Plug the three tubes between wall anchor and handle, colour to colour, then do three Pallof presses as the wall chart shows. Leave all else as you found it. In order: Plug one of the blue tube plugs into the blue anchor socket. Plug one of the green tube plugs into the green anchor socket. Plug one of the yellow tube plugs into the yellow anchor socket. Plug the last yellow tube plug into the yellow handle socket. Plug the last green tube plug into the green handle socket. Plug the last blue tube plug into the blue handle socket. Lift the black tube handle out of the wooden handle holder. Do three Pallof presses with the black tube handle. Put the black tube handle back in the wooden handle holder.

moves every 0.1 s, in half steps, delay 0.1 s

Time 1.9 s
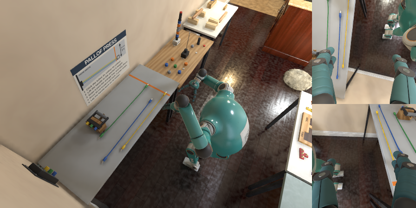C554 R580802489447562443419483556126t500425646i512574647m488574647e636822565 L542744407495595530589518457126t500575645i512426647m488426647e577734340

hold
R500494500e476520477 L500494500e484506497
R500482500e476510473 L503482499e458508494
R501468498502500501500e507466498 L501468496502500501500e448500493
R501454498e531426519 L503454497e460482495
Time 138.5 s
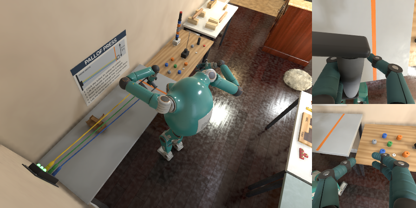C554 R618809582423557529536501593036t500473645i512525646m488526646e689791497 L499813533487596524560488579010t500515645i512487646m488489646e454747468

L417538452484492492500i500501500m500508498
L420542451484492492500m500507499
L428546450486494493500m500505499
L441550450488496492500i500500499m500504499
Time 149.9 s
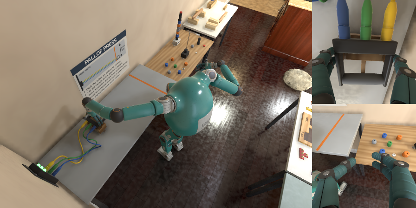C554 R618809583423557529536501593036t500473645i512525646m488526646e689791498 L387820433498600497414500552126t500574645i512431646m488431646e450743398

hold
hold
hold
hold
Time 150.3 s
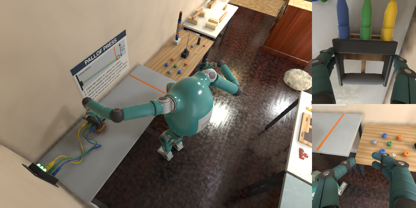C554 R618809583423557529536501593036t500473645i512525646m488526646e689791498 L388820433498600497414500552126t500574645i512431646m488431646e450743398

hold
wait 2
L503500503497500501500
L504502508497502503500
L504504512497504503500
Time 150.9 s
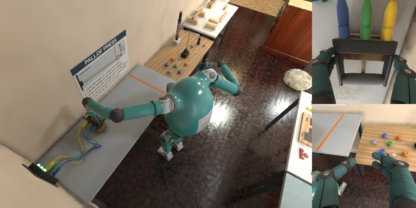C554 R618809583423557529536501593036t500473645i512525646m488526646e689791498 L388820434498600496414500552126t500574645i512431646m488431646e450743398

L502506507
L501508503499502502500
L501508498499500502500
L500508500
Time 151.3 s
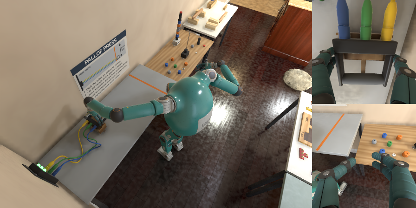C554 R618809583423557529536501593036t500473645i512525646m488526646e689791498 L388822435496600495416499554126t500574645i512431646m488431646e450743399

L502510501e499498504
L502510501e496498507
L501508503
L499506502
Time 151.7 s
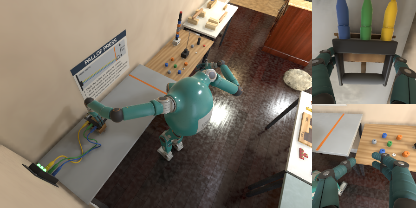C554 R618809583423557529536501593036t500473645i512525646m488526646e689791498 L388825435496600495415499553126t500574645i512431646m488431646e449744399

L502506501
L502504501
L502504501
L499504502
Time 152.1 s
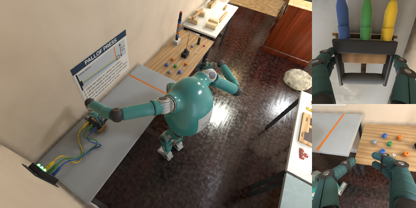C554 R618809583423557529536501593036t500473645i512525646m488526646e689791498 L388826435496600495415499553126t500574645i512431646m488431646e449744399

L499504502
L502504501
L502506501
L502508501
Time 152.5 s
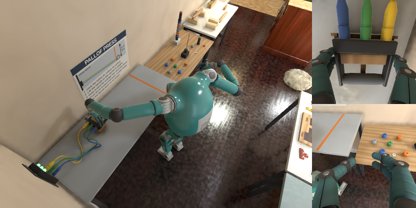C554 R618809583423557529536501593036t500473645i512525646m488526646e689791498 L388827435495600495415498553126t500574645i512431646m488431646e449745400

L500498500t500457506i500530504
hold
hold
L502498501
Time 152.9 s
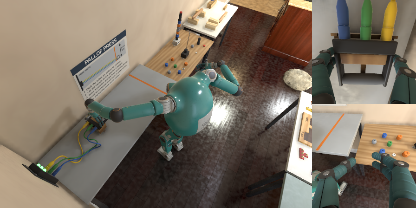C554 R618809583423557529536501593036t500473645i512525646m488526646e689791498 L388827435495600495415499553126t500574645i512431646m488431646e449745400

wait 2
L502500501t500476506i500516503m500518503
Lt500498501i500502501m500502501
Lt500501500i500499500m500499500
Lt500502499i500498500m500498500
Lt500503499i500497501m500497501
Lt500506497i500492498m500491498
Lt500508495i500492496m500491496
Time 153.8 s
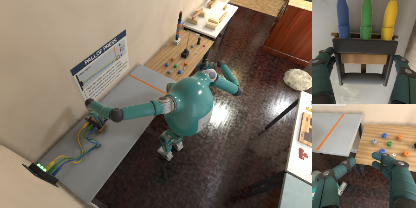C554 R618809583423557529536501593036t500473645i512525646m488526646e689791497 L388827435496600495415499553126t500579644i512426646m488426646e449745400

Lt500504498i500494497m500494497
Lt500500499i500497498
Lt500498501
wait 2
L500490500
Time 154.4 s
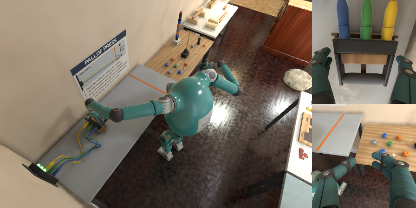C554 R618809583423557529536501593036t500473645i512525646m488526646e689791498 L388827435496600495415499553126t500582641i512419643m488419643e449745400

L500470500
L504450501499500502500
L515434501497504503500
L531432502491508508500
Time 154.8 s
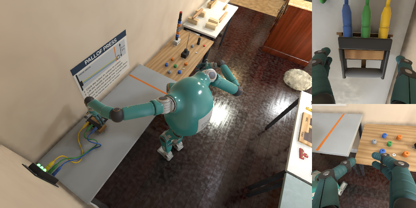C554 R618809583423557529536501593036t500473645i512525646m488526646e689791498 L389820435495600494416498554126t500582641i512419643m488419643e450742398

L554436504483512511500
L572440506480516514500
L578444506480518516500
L575450503480518516500
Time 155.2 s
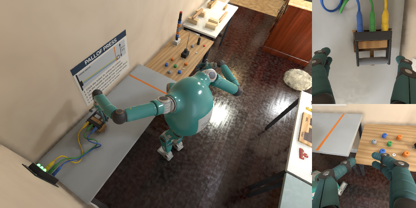C554 R618809583423557529536501593036t500473645i512525646m488526646e689791498 L401806436484597484422498562126t500582641i512419643m488419643e455735391

L569456503480516514500
L560462504483512511500
L549470504487510508500
L535478503490508505500
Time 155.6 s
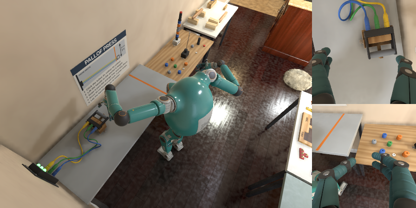C554 R618809583423557529536501593036t500473645i512525646m488526646e689791498 L416797437472592473429499570126t500582641i512419643m488419643e460731385

L516490501495504502500
hold
hold
L500502500
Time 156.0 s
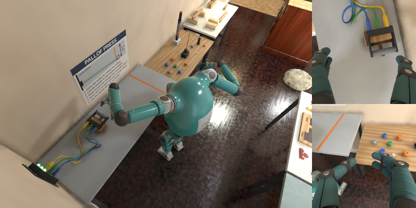C554 R618809583423557529536501593036t500473645i512525646m488526646e689791498 L419795437469591471431500572126t500582641i512419643m488419643e460730385

hold
hold
L502502501
hold
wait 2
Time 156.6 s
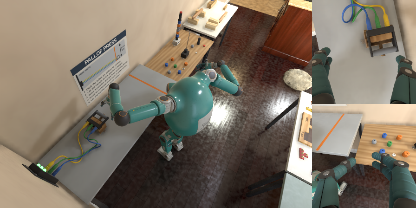C554 R618809583423557529536501593036t500473645i512525646m488526646e689791498 L419795437470591471431500572126t500582641i512419643m488419643e460730385

hold
hold
hold
hold
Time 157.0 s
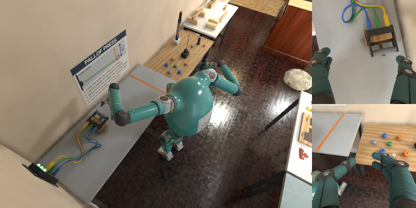C554 R618809583423557529536501593036t500473645i512525646m488526646e689791498 L419795437470591471431500572126t500582641i512419643m488419643e460730385

hold
hold
hold
hold
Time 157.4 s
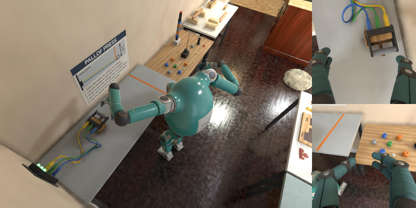C554 R618809583423557529536501593036t500473645i512525646m488526646e689791498 L419795437470591471431500572126t500582641i512419643m488419643e460730385

done
